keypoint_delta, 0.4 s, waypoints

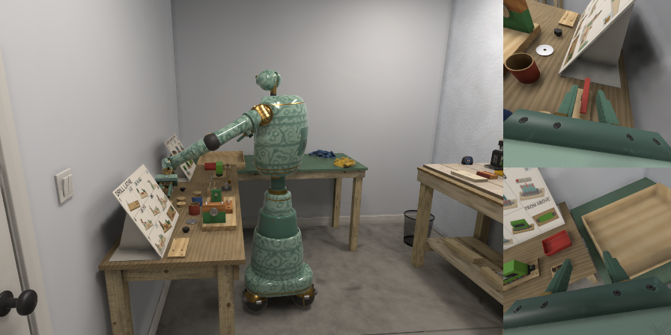R -100 417 2562, -76 64 12, 16 0 99, 58. L -446 538 1572, 5 57 -82, -100 0 -6, 34. Base. Camera 619, 0 24 97, 100 1 0

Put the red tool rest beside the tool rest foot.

R501500500499500500499500500 L499505498501499499501500500 B500500500
